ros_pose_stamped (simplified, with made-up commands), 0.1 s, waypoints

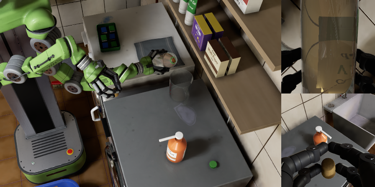R 494 415 416, 60 56 -58, 68 -73 0, 0, tips 18 -6 146, 18 7 146, -18 17 147, -18 -18 147. L 230 746 199, -20 96 -18, -71 -1 71, 66, tips 19 42 146, 18 -41 146, -18 -39 146, -18 40 146. Camera 1249 244 1449, -55 20 -81, 33 94 1
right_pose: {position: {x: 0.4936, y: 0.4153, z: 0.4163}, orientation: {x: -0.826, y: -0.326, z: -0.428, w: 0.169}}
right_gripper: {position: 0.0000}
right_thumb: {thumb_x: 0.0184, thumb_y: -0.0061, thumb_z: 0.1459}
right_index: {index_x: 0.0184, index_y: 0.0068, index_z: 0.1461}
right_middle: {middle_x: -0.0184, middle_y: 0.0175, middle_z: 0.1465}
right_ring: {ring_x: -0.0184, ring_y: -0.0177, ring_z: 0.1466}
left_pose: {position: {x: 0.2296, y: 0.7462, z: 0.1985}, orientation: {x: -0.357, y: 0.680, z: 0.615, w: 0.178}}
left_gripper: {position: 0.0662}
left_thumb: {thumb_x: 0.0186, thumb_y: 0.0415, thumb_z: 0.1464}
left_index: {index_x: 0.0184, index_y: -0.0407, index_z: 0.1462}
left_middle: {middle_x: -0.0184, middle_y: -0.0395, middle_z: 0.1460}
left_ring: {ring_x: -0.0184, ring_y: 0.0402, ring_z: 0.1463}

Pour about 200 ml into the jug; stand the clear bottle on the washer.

right_pose: {position: {x: 0.4931, y: 0.4147, z: 0.4168}, orientation: {x: -0.828, y: -0.323, z: -0.427, w: 0.165}}
right_thumb: {thumb_x: 0.0184, thumb_y: -0.0037, thumb_z: 0.1448}
right_index: {index_x: 0.0184, index_y: 0.0030, index_z: 0.1445}
right_middle: {middle_x: -0.0184, middle_y: 0.0130, middle_z: 0.1444}
right_ring: {ring_x: -0.0184, ring_y: -0.0121, ring_z: 0.1446}
left_pose: {position: {x: 0.1853, y: 0.7805, z: 0.1852}, orientation: {x: -0.311, y: 0.680, z: 0.656, w: 0.103}}
left_gripper: {position: 0.0516}
left_thumb: {thumb_x: 0.0184, thumb_y: 0.0180, thumb_z: 0.1417}
left_index: {index_x: 0.0184, index_y: -0.0046, index_z: 0.1367}
left_middle: {middle_x: -0.0184, middle_y: -0.0035, middle_z: 0.1365}
left_ring: {ring_x: -0.0184, ring_y: 0.0047, ring_z: 0.1366}
